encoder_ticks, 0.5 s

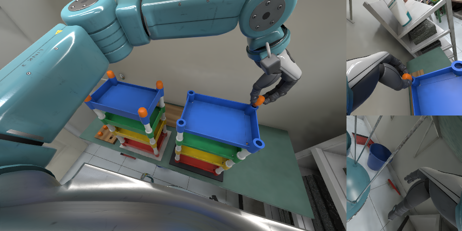R joints -16 29 -53 66 -90 -23 119, 129 -223 600, 4 -4 -100, 92 38 2, 96, tips 15 -12 123, 21 106 124, 4 106 125. L joints 105 1 -84 86 93 -60 16, 396 -163 1225, 0 -2 -100, -29 96 -2, 17, tips 15 -30 124, 21 -62 126, 4 -63 125. Torso joints 410. Base. Head 14 53. Camera 109 18 1458, 58 15 -80, 25 -97 0
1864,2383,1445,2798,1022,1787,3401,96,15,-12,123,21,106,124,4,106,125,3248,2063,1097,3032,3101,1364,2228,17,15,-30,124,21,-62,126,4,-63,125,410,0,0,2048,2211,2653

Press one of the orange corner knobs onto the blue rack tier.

1864,2383,1445,2798,1022,1787,3401,96,15,-12,123,21,106,124,4,106,125,3239,2064,1091,3038,3091,1372,2232,2,16,-38,122,21,-55,124,4,-61,125,410,0,0,2048,2212,2653
